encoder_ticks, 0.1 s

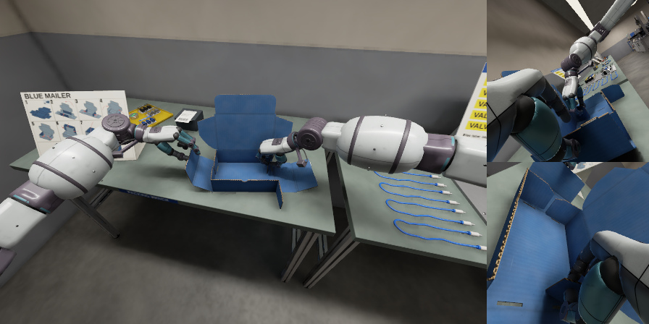R joints 101 49 -95 101 78 -35 -14, 749 -107 36, 21 0 -98, 41 91 9, 0, tips 23 45 132, 28 63 134, 9 57 76. L joints 66 48 -39 85 130 -70 -76, 713 195 127, 2 -62 -78, -3 78 -62, 19, tips 21 -30 154, 23 -84 155, 9 -54 93. Torso joints 470. Base. Camera 198 1 585, 72 0 -70, 0 -100 0
3200,2603,971,3198,2932,1654,1885,0,23,45,132,28,63,134,9,57,76,2793,2593,1607,3016,3531,1252,1178,19,21,-30,154,23,-84,155,9,-54,93,470,0,0,2048

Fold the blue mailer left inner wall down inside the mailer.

3186,2597,967,3180,2943,1668,1864,1,26,64,123,32,48,125,9,55,78,2803,2575,1607,3034,3531,1276,1200,16,21,-33,153,23,-84,155,9,-55,93,469,0,0,2048
